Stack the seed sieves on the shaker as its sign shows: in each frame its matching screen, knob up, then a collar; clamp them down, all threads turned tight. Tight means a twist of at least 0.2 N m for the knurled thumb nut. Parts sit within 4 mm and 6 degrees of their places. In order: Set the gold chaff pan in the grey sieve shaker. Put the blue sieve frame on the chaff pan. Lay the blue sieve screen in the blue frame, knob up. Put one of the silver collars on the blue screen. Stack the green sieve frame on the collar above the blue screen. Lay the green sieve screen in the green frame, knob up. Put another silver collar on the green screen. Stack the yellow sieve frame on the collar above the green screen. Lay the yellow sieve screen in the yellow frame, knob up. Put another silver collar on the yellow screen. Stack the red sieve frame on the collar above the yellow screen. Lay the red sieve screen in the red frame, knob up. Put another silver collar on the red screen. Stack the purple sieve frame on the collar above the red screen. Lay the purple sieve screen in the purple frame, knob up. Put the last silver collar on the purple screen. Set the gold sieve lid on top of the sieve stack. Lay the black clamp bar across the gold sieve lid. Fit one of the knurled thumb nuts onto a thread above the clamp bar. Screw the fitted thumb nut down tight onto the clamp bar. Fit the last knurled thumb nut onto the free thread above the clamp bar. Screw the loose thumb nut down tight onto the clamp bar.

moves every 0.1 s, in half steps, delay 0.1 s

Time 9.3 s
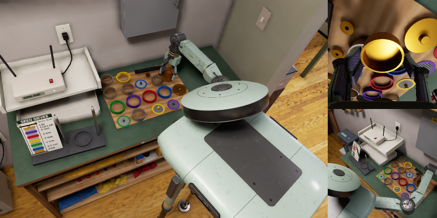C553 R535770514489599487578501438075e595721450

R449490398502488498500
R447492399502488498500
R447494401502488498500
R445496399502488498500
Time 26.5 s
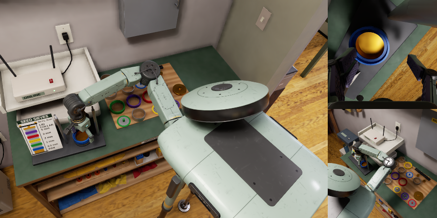C553 R434767396500600500584501445085e506705452

R600498451500498498460
R606502476498498498460
R606504507498498498460
R599506540498500498464
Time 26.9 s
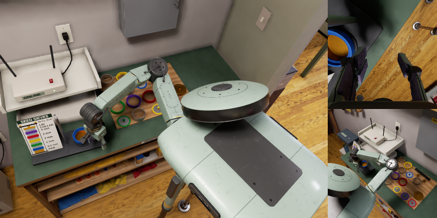C553 R452767390499600501584501446054e513703454

R585506568
R568506589500500498500
R554504605
R545504613
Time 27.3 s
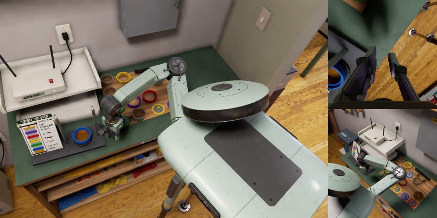C553 R470768407499600500584501446023e542707462

R539504614
R533506612
R531506615
R530504619502502500500
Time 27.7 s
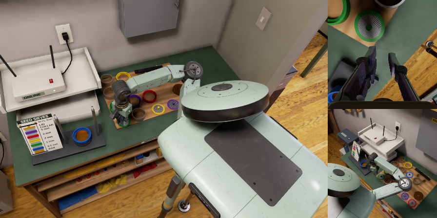C553 R476769427500600500584500447023e557712463

R529504617
R525504616502502500500
R525504616
R525504616
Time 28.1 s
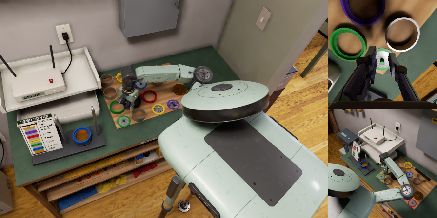C553 R482770450500600500584500445023e571717461

R525504618
R525506618
R523506614502502500500
R523506614
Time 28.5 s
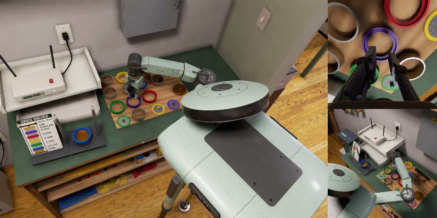C553 R487771474500600499584500445023e576720460

R523506616
R523508616
R519510604
R517514590502502500500
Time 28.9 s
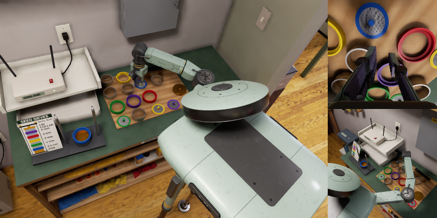C553 R493773500500600499583500445023e574722461

R512516569
R506518542
R501516522
hold
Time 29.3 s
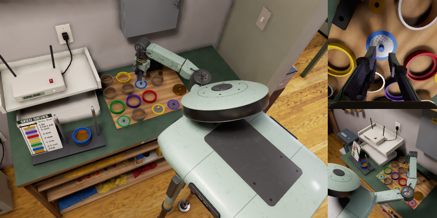C553 R495776510500600500583500444023e571724462

hold
hold
hold
hold
R500512500
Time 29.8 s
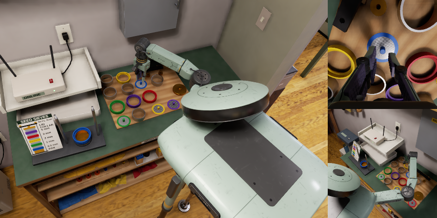C553 R495776510500600500583500444023e571724462

R502522500
R502532500
R500532500
R500528500
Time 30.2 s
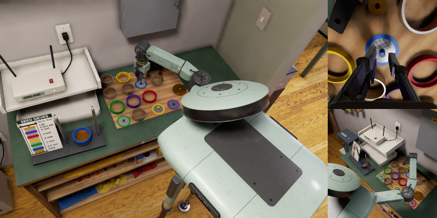C553 R495781510500600500583500444023e571726462

R500520500
R500510500
hold
hold
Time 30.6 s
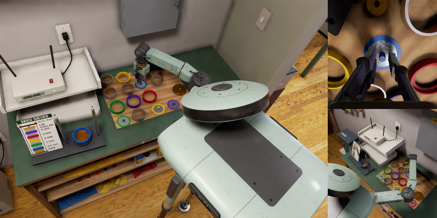C553 R495785510500600500583500444023e572728462

R500500500500500500484
hold
hold
hold
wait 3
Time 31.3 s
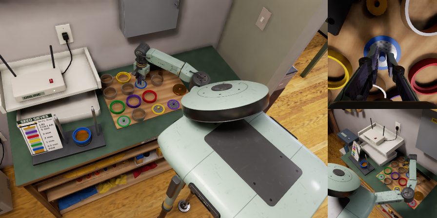C553 R495785510500600500583500444013e572728462

hold
hold
hold
R500500500500500500504
